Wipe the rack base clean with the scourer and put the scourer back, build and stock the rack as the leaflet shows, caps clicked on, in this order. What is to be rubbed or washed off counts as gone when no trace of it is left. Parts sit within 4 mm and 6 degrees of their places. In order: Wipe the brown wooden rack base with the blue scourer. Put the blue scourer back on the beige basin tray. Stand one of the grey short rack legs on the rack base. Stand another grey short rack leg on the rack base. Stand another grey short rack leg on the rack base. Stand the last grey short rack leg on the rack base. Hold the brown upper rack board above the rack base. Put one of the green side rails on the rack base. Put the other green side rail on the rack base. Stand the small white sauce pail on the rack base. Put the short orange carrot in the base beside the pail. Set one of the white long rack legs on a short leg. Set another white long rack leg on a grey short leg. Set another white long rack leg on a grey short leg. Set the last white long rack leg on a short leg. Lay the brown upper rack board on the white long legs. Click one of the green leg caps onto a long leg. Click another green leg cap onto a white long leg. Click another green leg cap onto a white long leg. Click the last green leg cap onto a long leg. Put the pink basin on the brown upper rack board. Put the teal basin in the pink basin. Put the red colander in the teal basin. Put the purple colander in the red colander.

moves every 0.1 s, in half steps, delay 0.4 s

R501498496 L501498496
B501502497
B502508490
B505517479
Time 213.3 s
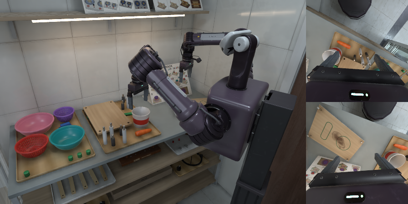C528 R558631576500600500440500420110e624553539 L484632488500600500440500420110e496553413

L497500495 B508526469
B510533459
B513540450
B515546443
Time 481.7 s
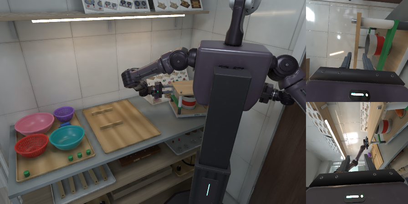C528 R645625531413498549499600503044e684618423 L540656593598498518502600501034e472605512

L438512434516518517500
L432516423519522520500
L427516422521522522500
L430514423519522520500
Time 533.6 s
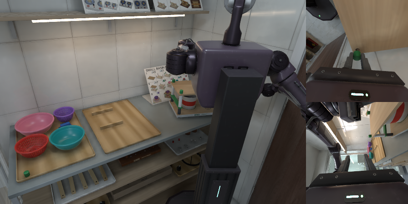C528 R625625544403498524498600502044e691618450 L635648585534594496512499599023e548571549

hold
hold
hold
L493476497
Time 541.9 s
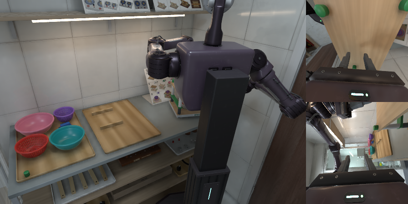C528 R592625545400498508498600502044e673618463 L577639595533594501496500600042e505566538

hold
hold
hold
hold
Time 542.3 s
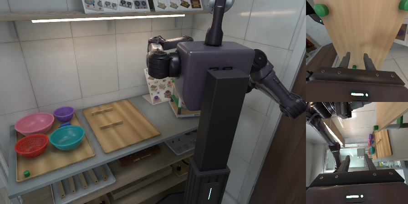C528 R592625545400498508498600502044e673618463 L577639595533594501496500600042e505566538

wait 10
R502502508502498489497 L497466497
R507506521503494477497 L495436495e503456497
R511510530505492468500 L482434494500496500500e484442493
R514512534505492466500 L465452489500492500500e463456492
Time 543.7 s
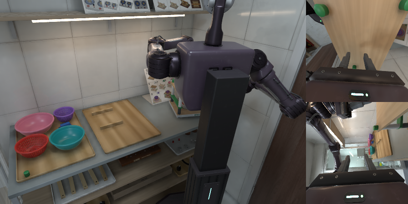C528 R592625545400498508498600502044e673618463 L577639595533594501496500600042e505566538

R514510536506492464500 L436482479500486500500e428488489
R514510536506492462500 L410510473500482500500
R512512536506492462500 L395524470500478500500
R514510536506492464500 L395526470500478498500
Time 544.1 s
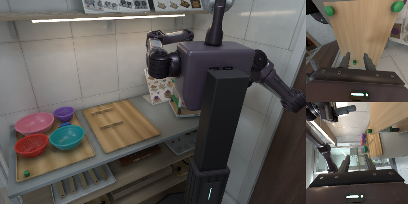C528 R595627552402518503519598506041e680613475 L574627594533594503493500600042e500557537

R518510535506492464500 L397526469500478498500
R520510535504492464500 L399526469498478500500
R520510535505494466500e505446569 L406522472498480500500e431512456
R521508530505496468500e489484560 L413520476500480500500e440508452
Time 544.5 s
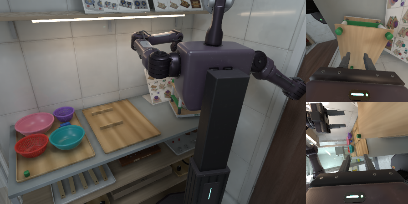C528 R598630561411545498545589512041e687601490 L553631588533594508477500597042e477561531

R519508529505494468500 L413520476500480500500
R517508531505492466500e470510570 L406524472500480500500
R513506532505492468500e474488569 L406524472500480500500
R513504530506492470500e481466562 L415520476500482500500
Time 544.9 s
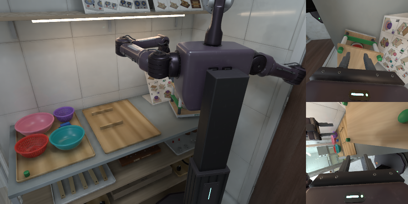C528 R603632569425567496565574518041e688590504 L532636583531594513461500592042e459564520

R514502528504492472500e485452552 L422518478500484500500
R516502527504494472500e484446549 L425518478498484500500
R516504527506494472500e480444549 L425518476500484500500
R516504527506494472500e476448548 L425518478500484502500
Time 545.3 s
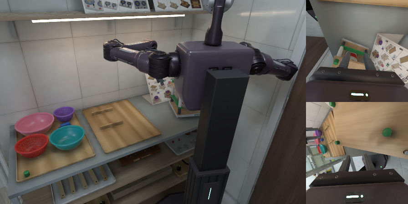C528 R606634576444582495579556525041e683587517 L512641577529594518448500585042e447567506

R519504531505494468500e468444552 L428518479500484502500
R520506536504492464500e457438557 L439514483500486500500
R523504540506492464500e450436554 L464508487
R525502538506492464500e447436548 L489502494500498500500
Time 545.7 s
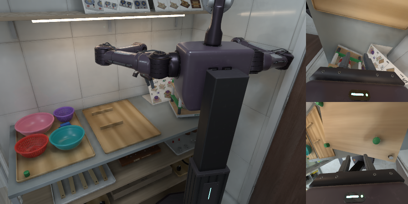C528 R610636583462592496588537531041e680575527 L496646573526594521438500578042e440569495

R523502532505494468500e448450542
R518502525505494474500e458468532
R511500512e472484521
R504500501501500496500
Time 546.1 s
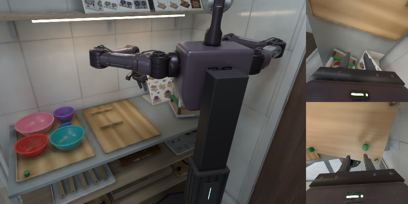C528 R614637592488599498592512537041e670561537 L487648570525594522433500574042e438570489

hold
hold
hold
hold
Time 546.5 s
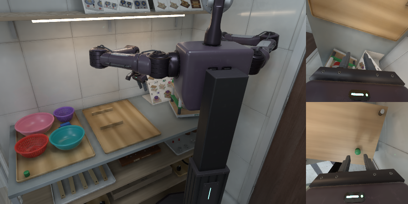C528 R617637596500600500592500539041e665557541 L487648570525594522433500574042e438570489

hold
L502500500
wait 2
L502498498
hold
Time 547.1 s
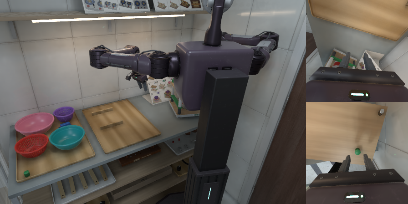C528 R617637596500600500592500539041e665557541 L487648570525594522433500574042e438570489

R502508498
R505530497500498500500e493500506
R505548497e488498509
R503550497500500500500e484498512
R502546498e486502511
R500536498
